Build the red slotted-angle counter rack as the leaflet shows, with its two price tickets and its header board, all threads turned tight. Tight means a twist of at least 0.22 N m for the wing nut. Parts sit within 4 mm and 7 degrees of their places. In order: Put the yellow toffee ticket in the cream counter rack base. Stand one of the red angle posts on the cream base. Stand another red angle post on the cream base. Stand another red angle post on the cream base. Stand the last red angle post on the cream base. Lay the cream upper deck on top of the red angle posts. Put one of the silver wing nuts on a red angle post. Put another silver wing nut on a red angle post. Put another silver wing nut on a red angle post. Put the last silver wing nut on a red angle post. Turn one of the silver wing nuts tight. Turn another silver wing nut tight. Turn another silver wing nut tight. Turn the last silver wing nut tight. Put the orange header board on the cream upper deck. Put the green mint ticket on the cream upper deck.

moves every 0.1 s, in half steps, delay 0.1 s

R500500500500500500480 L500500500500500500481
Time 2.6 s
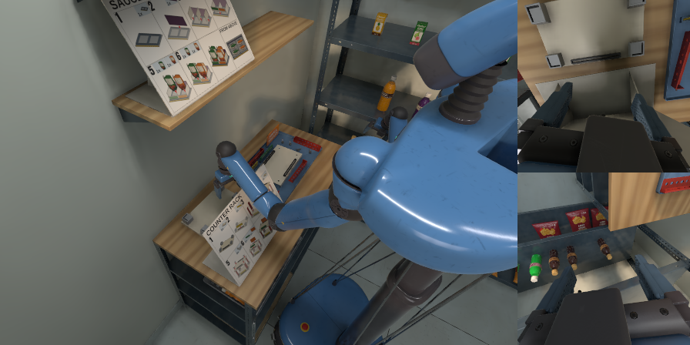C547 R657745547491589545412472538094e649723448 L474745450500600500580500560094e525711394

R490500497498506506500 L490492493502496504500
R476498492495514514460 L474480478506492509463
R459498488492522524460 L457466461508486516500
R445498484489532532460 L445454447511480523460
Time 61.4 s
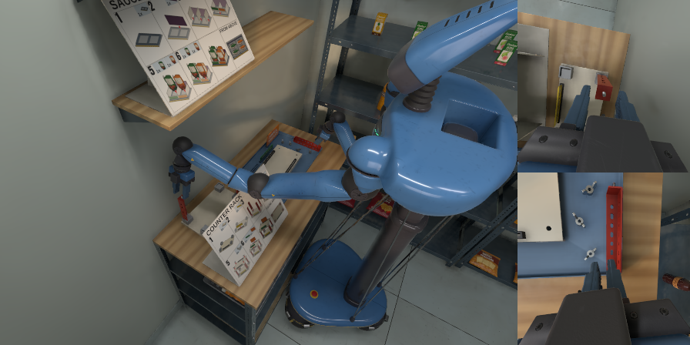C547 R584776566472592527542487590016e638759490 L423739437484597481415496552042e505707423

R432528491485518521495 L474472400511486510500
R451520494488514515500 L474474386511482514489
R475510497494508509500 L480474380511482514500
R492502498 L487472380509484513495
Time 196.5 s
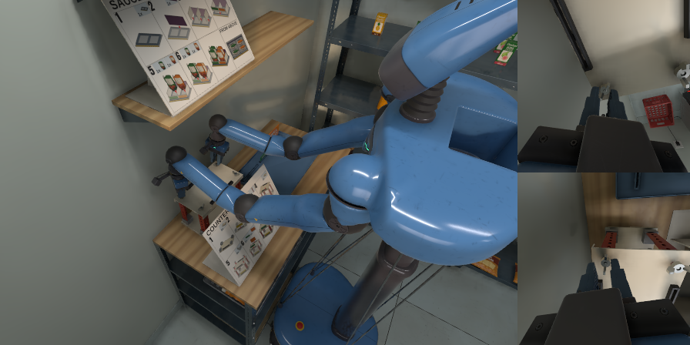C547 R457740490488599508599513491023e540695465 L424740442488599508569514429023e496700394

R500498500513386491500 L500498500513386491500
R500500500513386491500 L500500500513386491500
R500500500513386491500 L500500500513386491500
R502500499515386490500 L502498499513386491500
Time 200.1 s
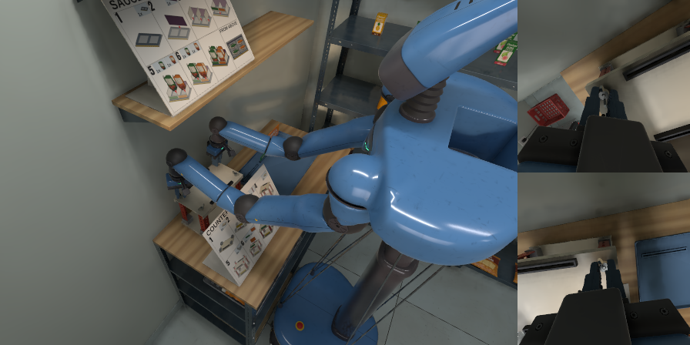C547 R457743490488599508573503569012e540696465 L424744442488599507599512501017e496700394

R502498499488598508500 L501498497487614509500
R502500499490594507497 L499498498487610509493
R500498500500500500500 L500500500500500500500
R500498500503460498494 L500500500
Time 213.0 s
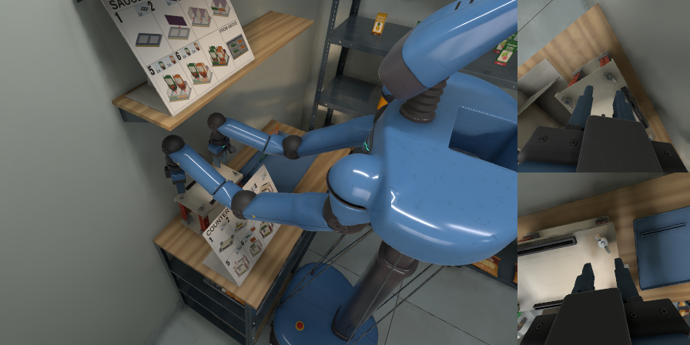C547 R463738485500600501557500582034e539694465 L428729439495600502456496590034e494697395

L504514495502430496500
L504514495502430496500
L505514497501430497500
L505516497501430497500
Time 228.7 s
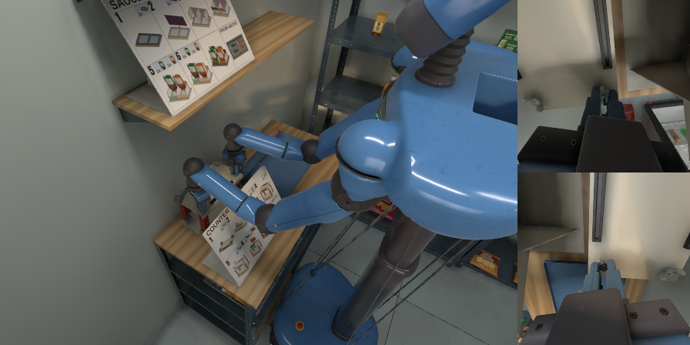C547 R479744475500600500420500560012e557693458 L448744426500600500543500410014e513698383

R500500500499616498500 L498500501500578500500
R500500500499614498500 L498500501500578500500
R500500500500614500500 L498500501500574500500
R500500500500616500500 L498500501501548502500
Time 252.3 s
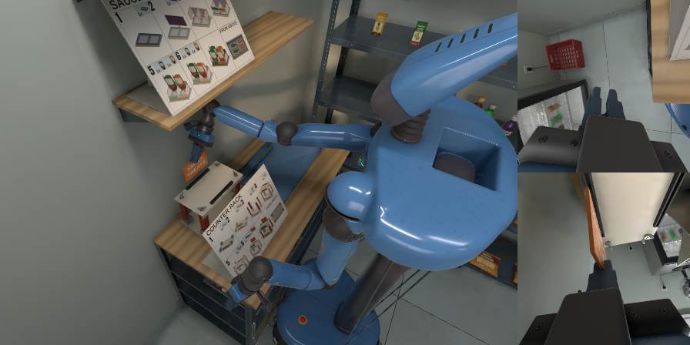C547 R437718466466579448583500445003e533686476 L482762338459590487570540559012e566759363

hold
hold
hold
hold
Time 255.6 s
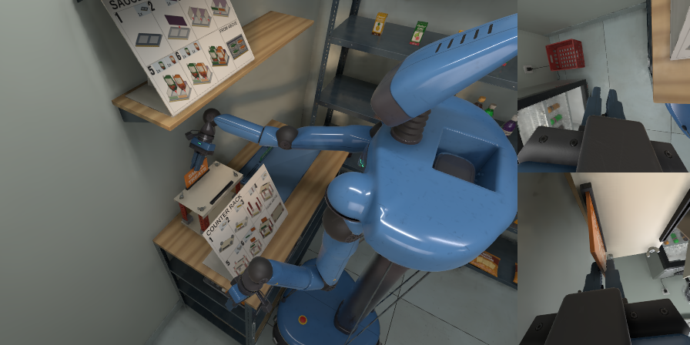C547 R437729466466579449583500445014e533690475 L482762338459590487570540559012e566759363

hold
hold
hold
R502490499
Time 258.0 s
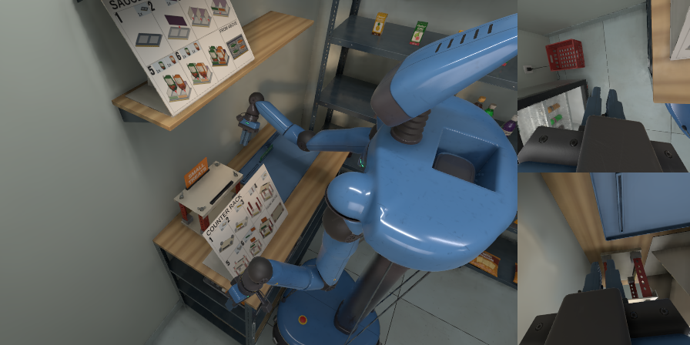C547 R494754537474590464584503446011e564720504 L482762338459590487570540559012e566759363

R589558557501500494500
R581564552
R569572548501498497500
R554574539501498497500
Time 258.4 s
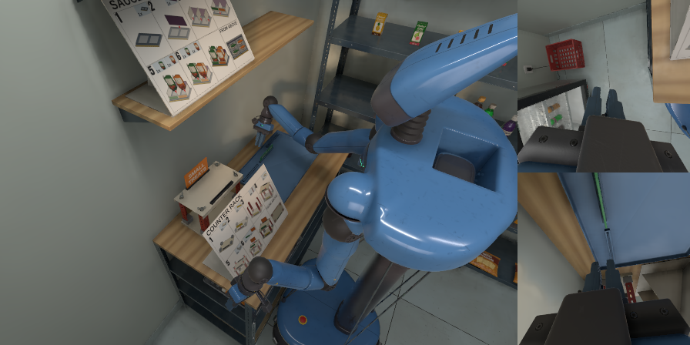C547 R511769548476590464585501447011e574725507 L482762338459590487570540559012e566759363

R538570530
R524556518501500497500
R513538508
R505518504
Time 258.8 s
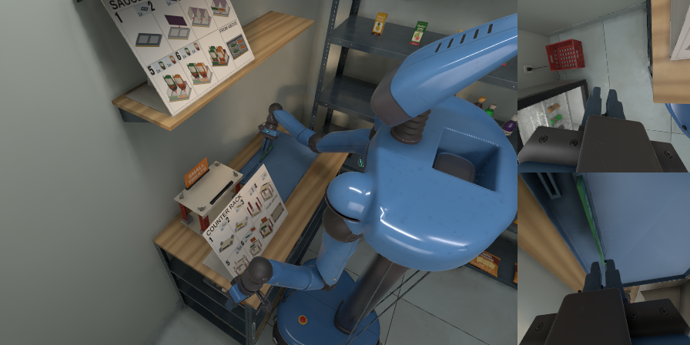C547 R515779552478590463585499447011e576726509 L482762338459590487570540559012e566759363

hold
hold
hold
hold
R498508501
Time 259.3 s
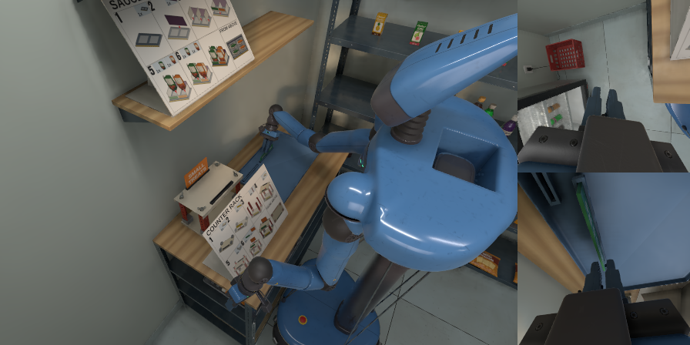C547 R515780552478590464585500447011e576726509 L482762338459590487570540559012e566759363

R495518503
R495528503
R499532503
R501526502
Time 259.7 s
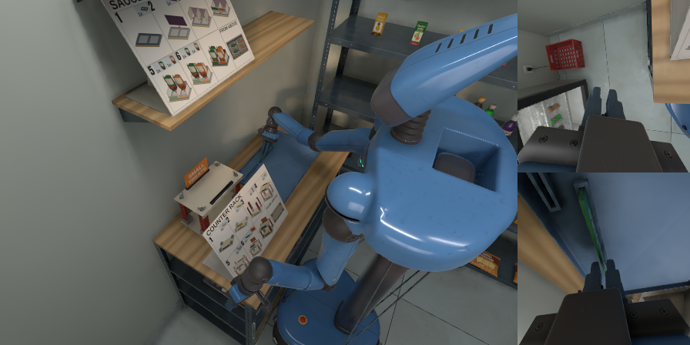C547 R515786552478590464585499447011e576724510 L482762338459590487570540559012e566759363

R500516500503500501500
R500508500
R502504499500500500500
hold
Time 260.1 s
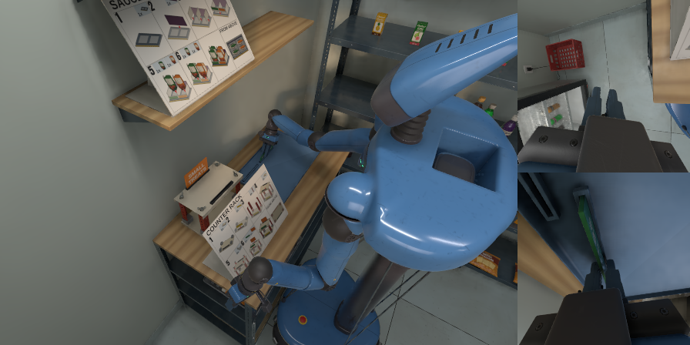C547 R515788552478591464585500447011e576724510 L482762338459590487570540559012e566759363

R500498500500500500489
hold
hold
hold
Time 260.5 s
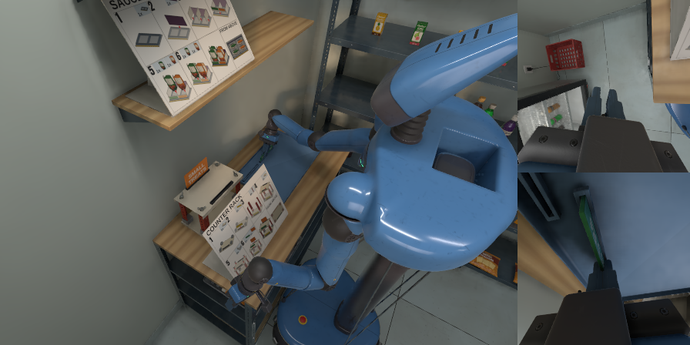C547 R515788552478591464585500447003e575724510 L482762338459590487570540559012e566759363

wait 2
R500492500
R499482498
R496468498
R491458497
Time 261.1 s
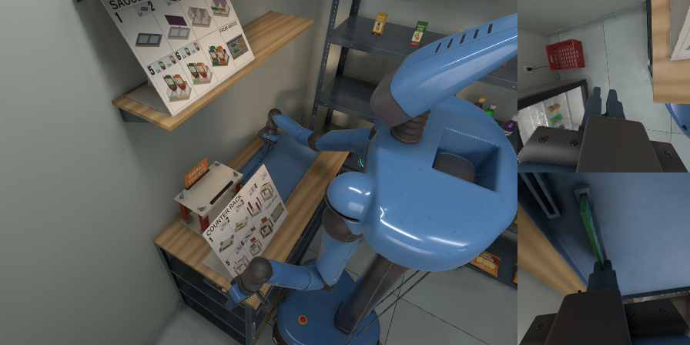C547 R514785552478591464585500447003e576724510 L482762338459590487570540559012e566759363

R476444496
R461432492
R445422485502500499500
R434414479
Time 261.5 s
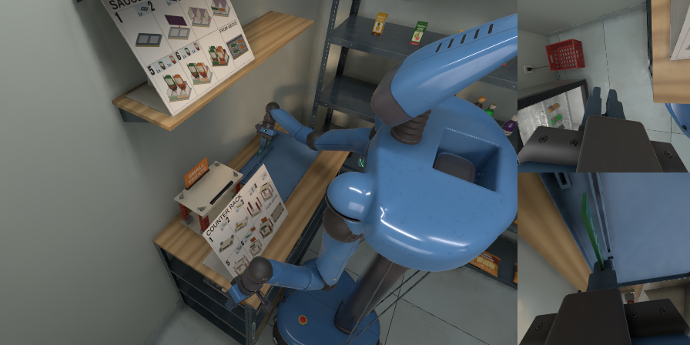C547 R508773551478591465585500447003e571720510 L482762338459590487570540559012e566759363

R429408472501500497500
R429406468
R430404462502500499500
R432404458
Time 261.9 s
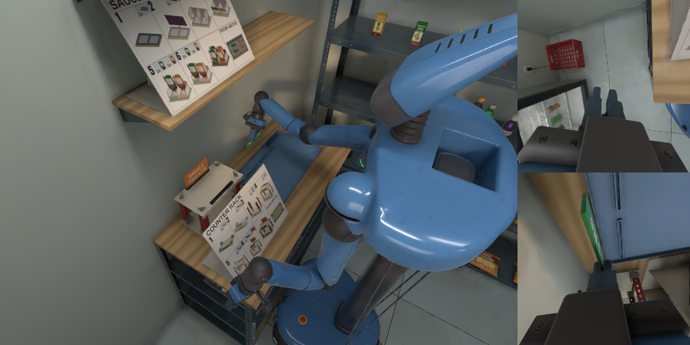C547 R492752545479592466585499447003e560709509 L482762338459590487570540559012e566759363

R435408452
R437414443500500500500
R439424432502500499500
R438434423
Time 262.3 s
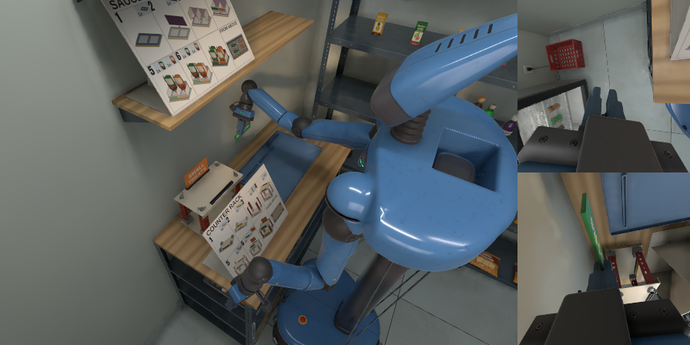C547 R476731531480592467584499446003e550698504 L482762338459590487570540559012e566759363

R438444412
R440450403
R445454400501502502500
R450454397
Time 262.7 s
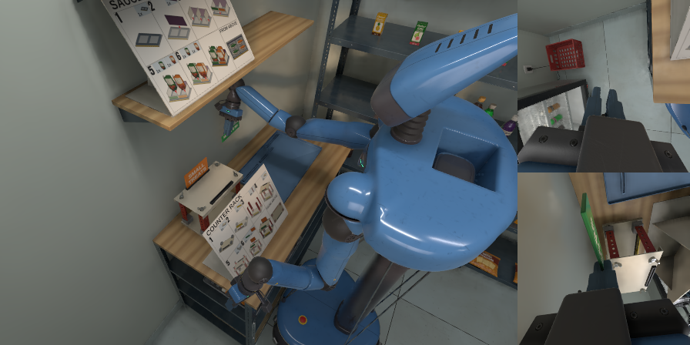C547 R465721513480592467584500446003e542693494 L482762338459590487570540559012e566759363

R455456393
R459458393
R466470393498500501500
R476486394
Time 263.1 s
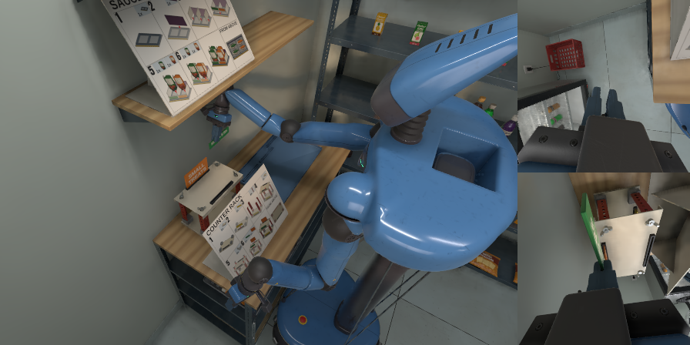C547 R455712490479592468584500446003e535690482 L482762338459590487570540559012e566759363

R486512394498502501500
R497534397
R511552400497500502500
R522564402
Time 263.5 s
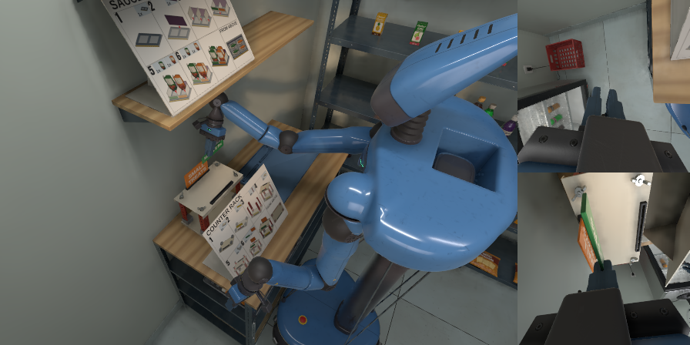C547 R453718464477592467583501445003e536702469 L482762338459590487570540559012e566759363

R528568408496500501500
R532562417
R530554435
R524546456498500501500
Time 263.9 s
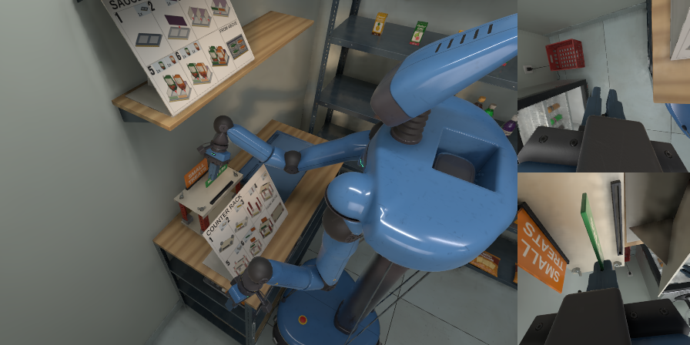C547 R460731446477591466583500445003e543717460 L482762338459590487570540559012e566759363

R515536476
R507526488
hold
R500502500
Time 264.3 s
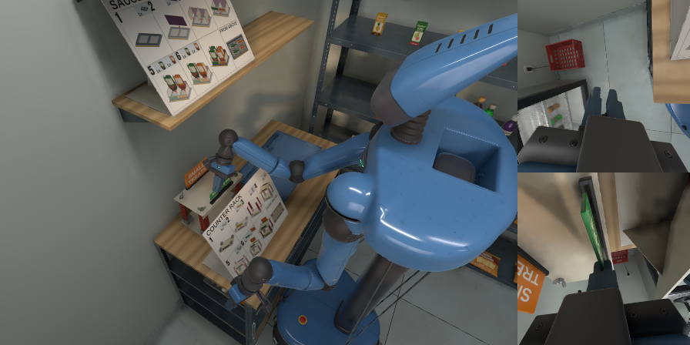C547 R462737443477591465583500445003e546722458 L482762338459590487570540559012e566759363

hold
hold
R501502502
R503506501
R503510501
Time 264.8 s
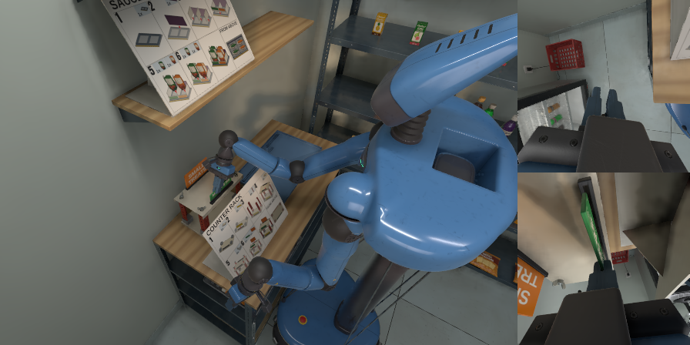C547 R462738443477591465583500445003e546722458 L482762338459590487570540559012e566759363

R503510501
R500510500
R500508500
R500510500
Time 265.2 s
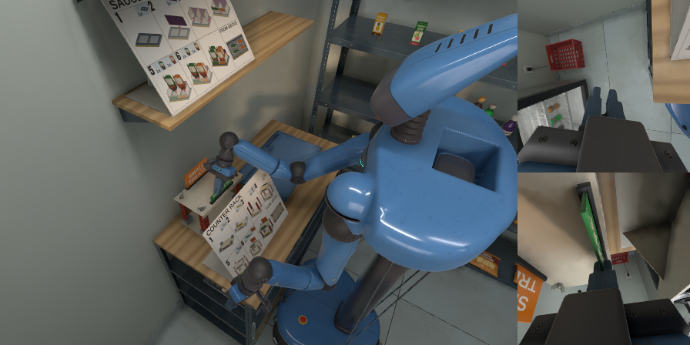C547 R462740443476591465583500445003e547723458 L482762338459590487570540559012e566759363

R500514500502500499500
R500512500
R500510500
R500508500
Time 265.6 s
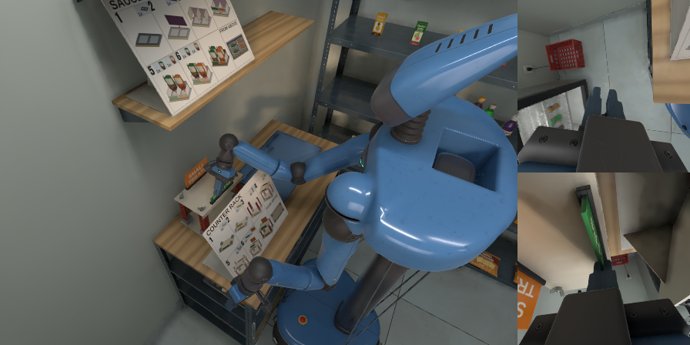C547 R462742443477591465583500445003e547724458 L482762338459590487570540559012e566759363

hold
hold
hold
R500504500501500497511
R500502500
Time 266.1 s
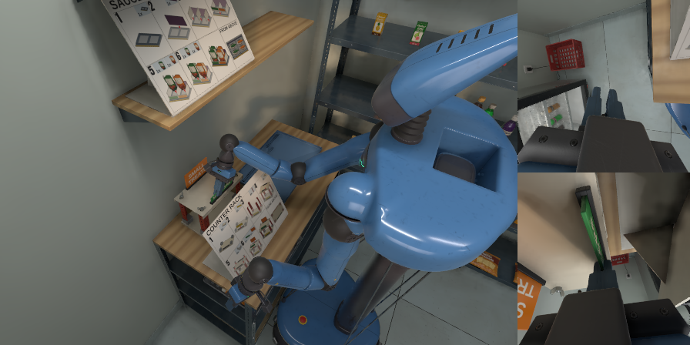C547 R462742443476591465583500445003e547724458 L482762338459590487570540559012e566759363

R500500500
hold
hold
hold
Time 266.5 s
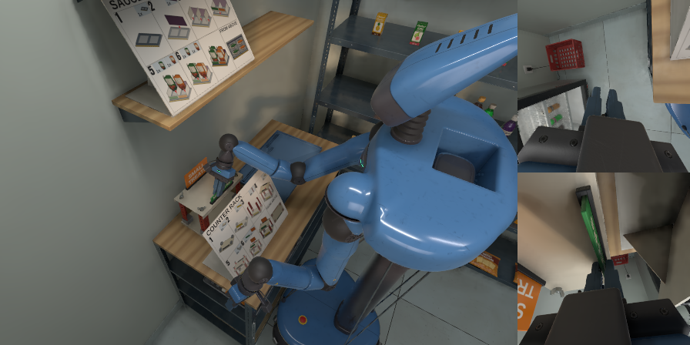C547 R462742443477591465583500445014e547724458 L482762338459590487570540559012e566759363

hold
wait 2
R500490500
R500478500
R499466496499500503500
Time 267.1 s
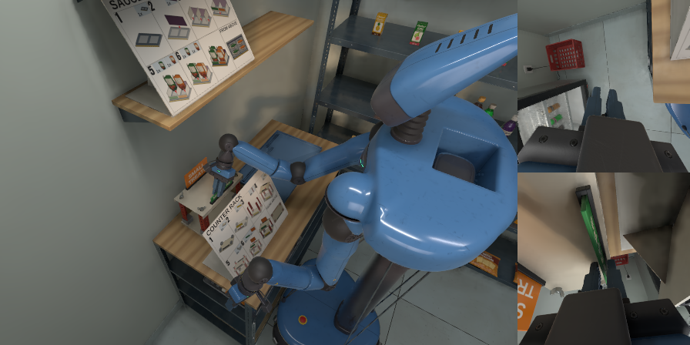C547 R462740443477591465583500445014e546723458 L482762338459590487570540559012e566759363

R500456486498498504500
R497446466497496507500
R496440446498494511511
R495436422495490515500
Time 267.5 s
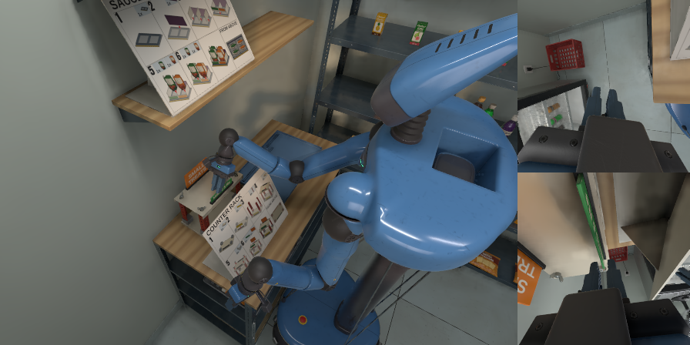C547 R461729436473589463585504447014e544720455 L482762338459590487570540559012e566759363

R495432403493486519523
R494430395493486522500
R494432392491486523535
R495430389492486524500
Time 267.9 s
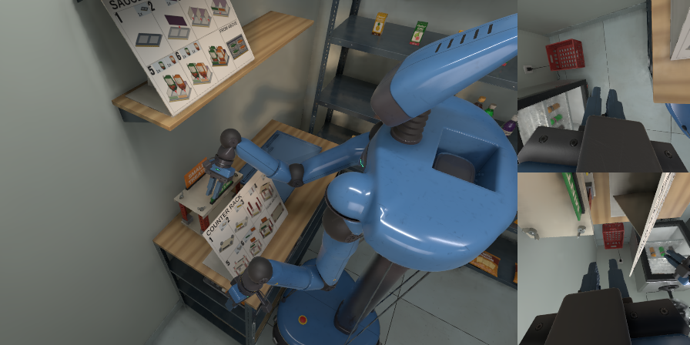C547 R460716416465583457588513454032e542717445 L482762338459590487570540559012e566759363

R496430391492484524520
R496430391491484523500
R494430392491486523500
R496434398493486522500
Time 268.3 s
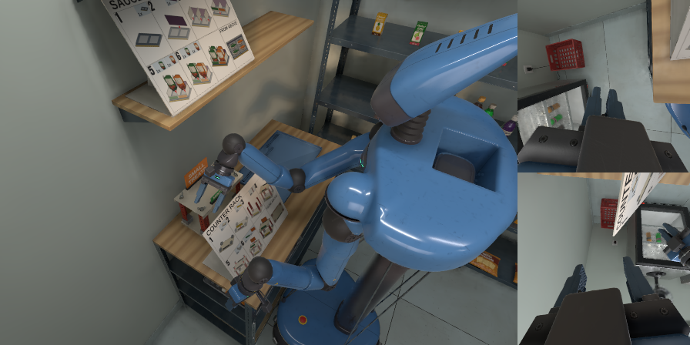C547 R459700392457573447589526463059e541711434 L482762338459590487570540559012e566759363

R498440408493488519500
R500452426494490516500
R501464447496492512500
R500480474
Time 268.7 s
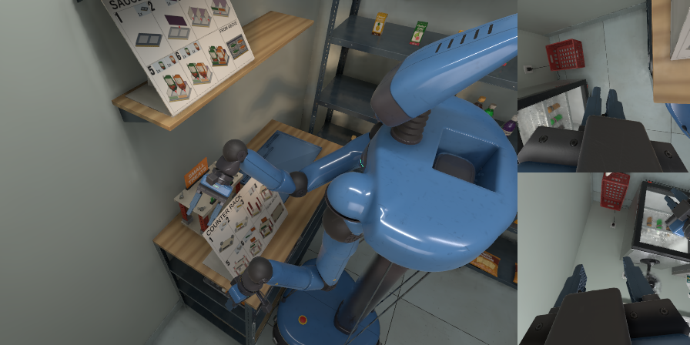C547 R459689374453565440588536470059e540706426 L482762337459590487570540559012e566759363

R500494493
hold
hold
hold
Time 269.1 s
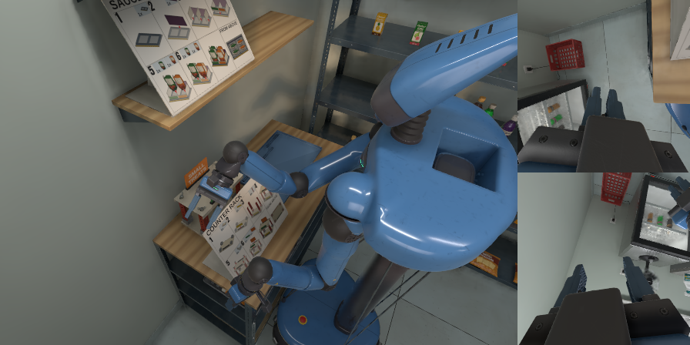C547 R459687371452564440588537470059e540705426 L482762338459590487570540559012e566759363

hold
hold
hold
hold
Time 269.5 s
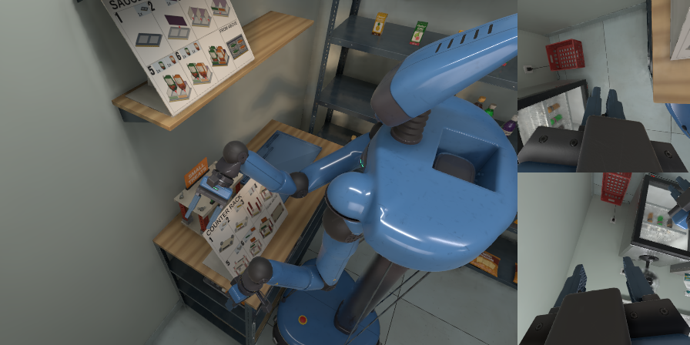C547 R459687372452564440588537470059e540705426 L482762338459590487570540559012e566759363

hold
hold
hold
hold
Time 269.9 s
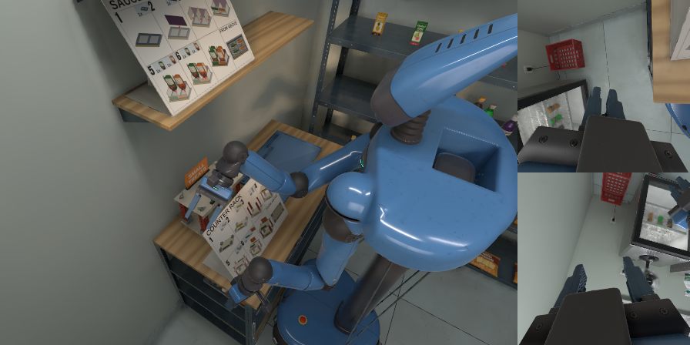C547 R458687372452564440588537470059e540705426 L482762338459590487570540559012e566759363

done
